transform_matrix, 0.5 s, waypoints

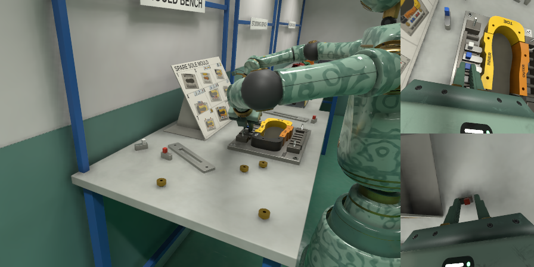R 657 -365 35, 25 4 -97, 16 -99 0, 33. L 478 36 50, 1 -67 -74, -100 0 0, 12. Base. Camera 198 1003 409, 42 -83 -37, -89 -46 3
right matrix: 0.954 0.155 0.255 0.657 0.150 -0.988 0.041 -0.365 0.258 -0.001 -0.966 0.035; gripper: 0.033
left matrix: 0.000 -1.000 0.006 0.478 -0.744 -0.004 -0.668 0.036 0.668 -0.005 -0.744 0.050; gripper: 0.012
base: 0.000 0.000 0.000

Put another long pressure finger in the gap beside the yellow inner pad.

right matrix: 0.952 0.168 0.254 0.657 0.163 -0.986 0.041 -0.365 0.257 0.002 -0.966 0.035; gripper: 0.000
left matrix: 0.001 -1.000 0.006 0.478 -0.745 -0.005 -0.667 0.036 0.667 -0.004 -0.745 0.049; gripper: 0.022
